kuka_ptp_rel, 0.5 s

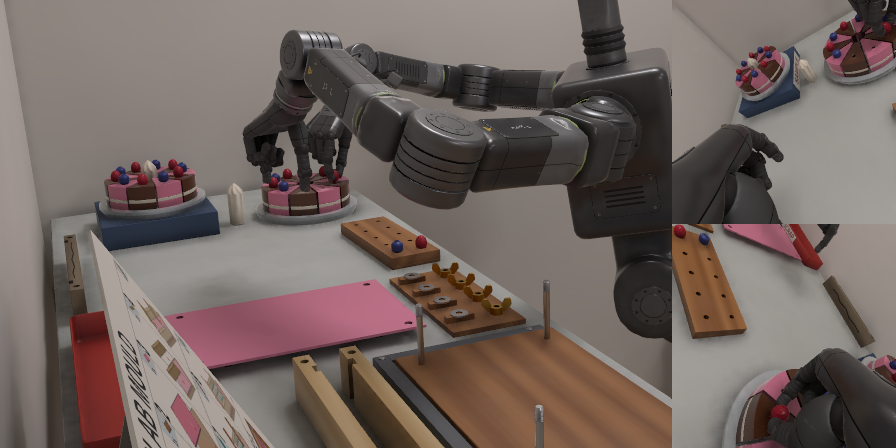R joints 96 36 -71 87 101 -72 -28, 554 -86 940, 4 0 -100, 24 97 1, 4, tips 15 35 124, 16 62 125, 6 45 63, -10 42 56, -22 41 51. L joints 113 63 -80 105 93 -74 15, 516 257 1012, 0 0 -100, -87 49 0, 53, tips 15 -1 124, 15 -93 125, 6 -44 74, -10 -40 66, -21 -39 59. Torso joints 188. Base. Camera -24 1548 1337, 32 -90 -28, -95 -32 -7

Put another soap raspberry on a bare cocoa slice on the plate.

R: PTP_REL {A1 -0.75, A2 0.08, A3 -0.16, A4 0.30, A5 -0.49, A6 0.62, A7 -0.09}
R: GRIP(0.0)
R: SET_thumb({thumb_x -0.3, thumb_y -5.2, thumb_z 1.6})
R: SET_index({index_x -0.9, index_y 4.5, index_z 1.5})
L: GRIP(52.8)
